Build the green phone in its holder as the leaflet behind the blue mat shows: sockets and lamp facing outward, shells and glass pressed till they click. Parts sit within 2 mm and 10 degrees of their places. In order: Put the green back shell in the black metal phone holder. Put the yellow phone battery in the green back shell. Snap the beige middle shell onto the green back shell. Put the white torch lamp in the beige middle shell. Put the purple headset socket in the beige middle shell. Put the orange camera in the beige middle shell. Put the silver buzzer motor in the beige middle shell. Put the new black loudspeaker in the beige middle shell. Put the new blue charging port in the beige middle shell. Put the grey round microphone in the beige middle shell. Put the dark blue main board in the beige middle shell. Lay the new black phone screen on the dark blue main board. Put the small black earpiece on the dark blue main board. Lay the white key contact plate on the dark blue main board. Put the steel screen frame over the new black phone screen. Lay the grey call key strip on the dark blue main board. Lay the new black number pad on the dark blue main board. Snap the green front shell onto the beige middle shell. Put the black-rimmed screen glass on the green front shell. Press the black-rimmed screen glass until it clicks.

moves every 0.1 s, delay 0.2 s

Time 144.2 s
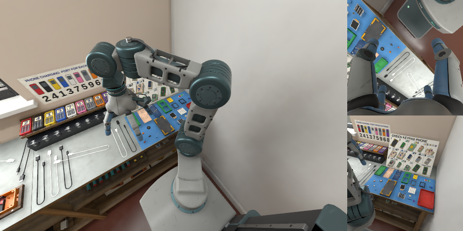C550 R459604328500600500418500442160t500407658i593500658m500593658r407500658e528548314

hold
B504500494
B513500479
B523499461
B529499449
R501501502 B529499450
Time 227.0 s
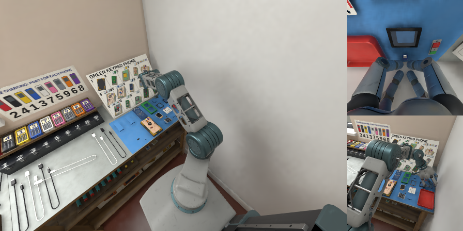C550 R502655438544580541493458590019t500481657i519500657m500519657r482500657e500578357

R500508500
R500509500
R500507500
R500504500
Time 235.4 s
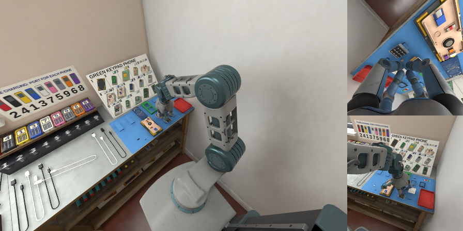C550 R490653385496596529426478563012t500485658i515500658m500515657r485500657e534553319

R501503504500503499500
hold
hold
hold
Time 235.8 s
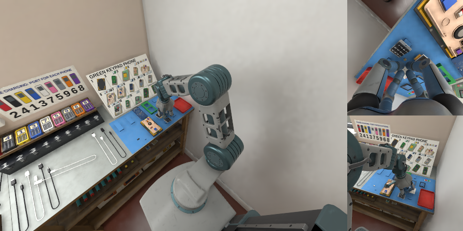C550 R491656389501596527431481569012t500485658i516500658m500515658r485500657e530555324

R500503500
R500505500
R500508500
R500509500
R500507500
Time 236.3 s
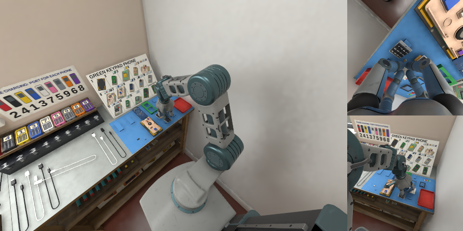C550 R491657389501596527431481569012t500485658i516500658m500515658r485500657e530555325

R500504500
hold
hold
Rt500505500i495500500m500495500r505500500
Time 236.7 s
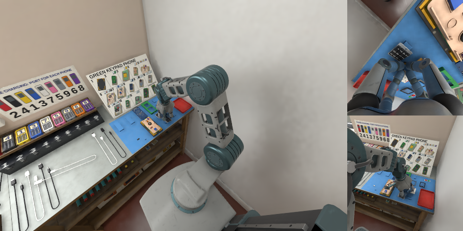C550 R491660389501596527431481569012t500485658i516500658m500515658r485500657e529556326

hold
Rt500505500i495500500m500495500r505500500
Rt500506500i494500500m500494500r505500500
Rt500506499i493500499m500494499r506500499
Rt500504498i496500498m500496498r504500498
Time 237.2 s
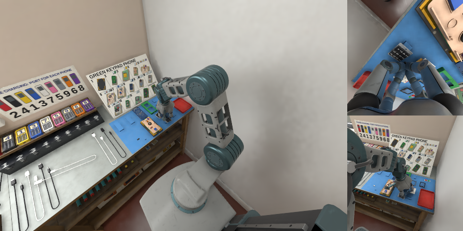C550 R491660389501596527431481569005t500488658i512500658m500512658r488500658e529556326

Rt500504497i494500497m500495497r505500497
hold
hold
R500499500
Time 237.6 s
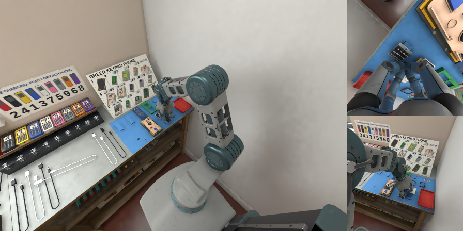C550 R491660389501596527431481569003t500489659i512500659m500511659r488500659e529556326

R500497500
R500494500
R500493500
R500494500
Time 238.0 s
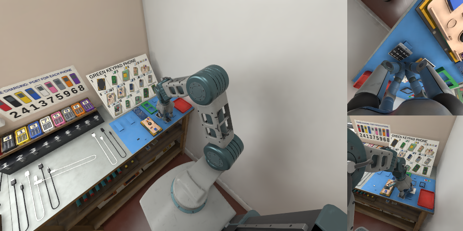C550 R491659389501596527431481569003t500489658i512500659m500511659r489500658e529556326

R500495500
hold
hold
hold
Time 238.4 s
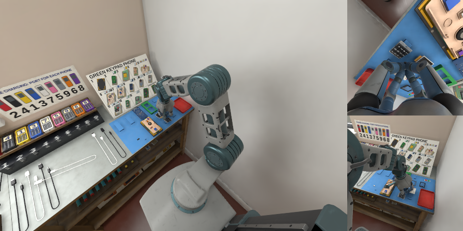C550 R491656389501596527431481569003t500489658i512500659m500511659r489500658e530555325

R497497496500502500500
R493494491500506500500
R487491483500511500500
R482489476499515500500
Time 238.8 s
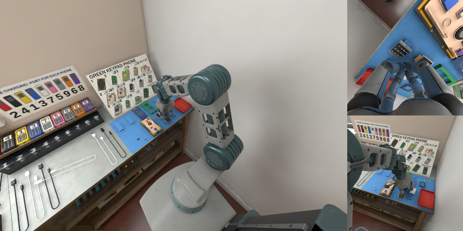C550 R491656388501596527431481570003t500489658i512500659m500511659r489500658e530555324

R477491469499520500500
R474494465500523500500
R475499467500521499500
R480502473500518499500e483505495
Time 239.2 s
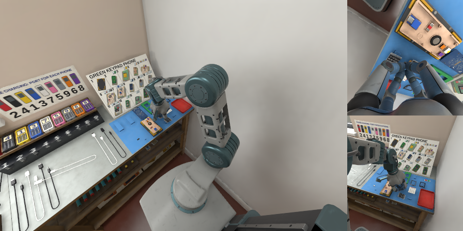C550 R484652379506596526448481583003t500489658i512500659m500511659r489500658e526554321

R486503482500512500500
R492502488500507500500
R496501494500503500500
hold
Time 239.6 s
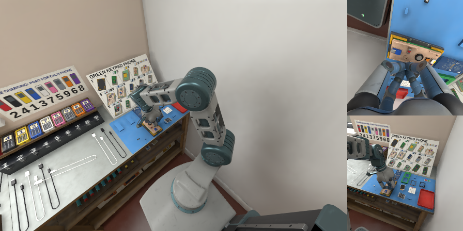C550 R475652366513596524472480594003t500489658i512500659m500511659r489500658e519555319

hold
hold
R500502501
R500503500
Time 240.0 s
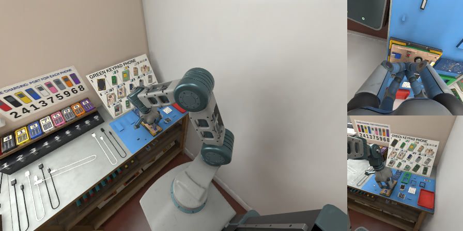C550 R475652365514596524474480595003t500489658i512500659m500511659r489500658e519555318

R500505500
R500505500
R500504500
R500502500
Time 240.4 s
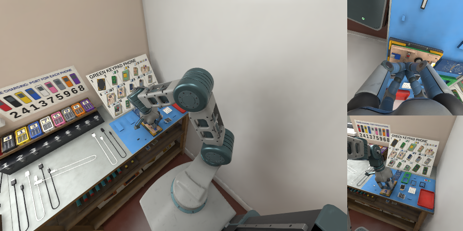C550 R475654365514596524474480595003t500489658i512500659m500511659r489500658e518555319

hold
hold
R501501500
Ri495500497
Rt500502498i497500497m500497498r503500498
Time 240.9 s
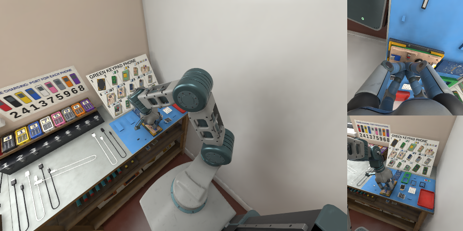C550 R475655365514596524474480595003t500489658i512500659m500511659r489500658e518556319

R500500500t500499499i500500498m500501499r500500499
Rt500497499i502500499m500503499r497500499
Ri502500499m500503499
Rt500498500
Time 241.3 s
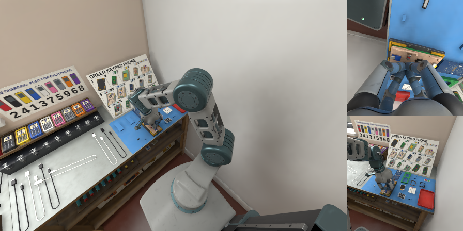C550 R475655365514596524474480595004t500488658i512500658m500512658r488500658e518556319

Ri501500500
hold
hold
R500498500
R500496500
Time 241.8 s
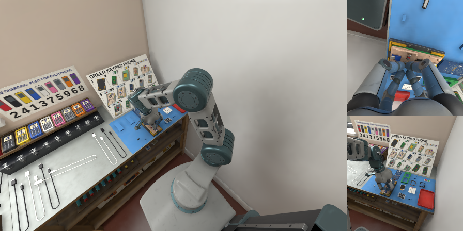C550 R475655365514596524474480595010t500486658i514500657m500514657r486500657e518556319

R500493500
R500490500
R500491500
R500494500
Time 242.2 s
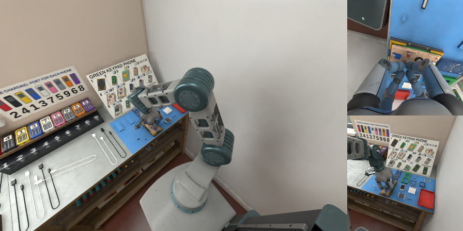C550 R475653365514596524474480594010t500486658i514500657m500515657r486500657e519555318

R500497500
hold
hold
hold
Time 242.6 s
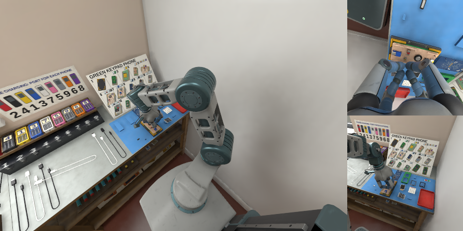C550 R475650365514596524474480595010t500486658i514500657m500515657r486500657e520554318

R497499503499501500500t500494500i506500500m500506500r494500500
R492498508498502501500
R485497515497504503500t500489500i511500500m500511500r489500500
R479496521496505504500t500495500i505500500m500505500r495500500
R473496526495506505500t500489500i512500500m500512500r488500500
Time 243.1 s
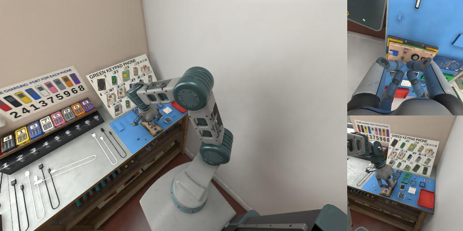C550 R473650367513597522476482595020t500480658i519500657m500519657r481500657e519555319

R469497530494507506500t500495500i506500500m500506500r494500500
R469500531494508506500t500487500i513500500m500513500r487500500
R470503531494508506500t500496500i505500500m500505500r495500500
R472507528494507505500t500487500i514500500m500513500r487500500e480521529
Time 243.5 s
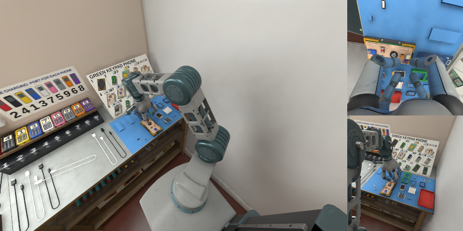C550 R461648378508599513487489598040t500470658i529500658m500529657r471500657e511559329

R474511526495506505500i510500500m500510500r490500500e481522528
R479513521496505504500e484520524
R483513516497504503500e487517519
R489510511498503503500
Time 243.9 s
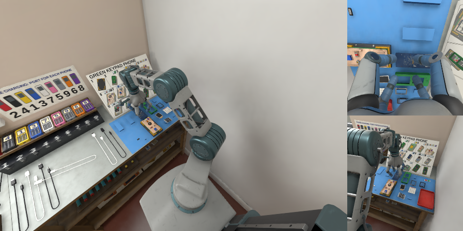C550 R449652390503600503497497600065t500457658i542500658m500542658r458500658e501567341

R493507507499502502500
hold
hold
R500500500
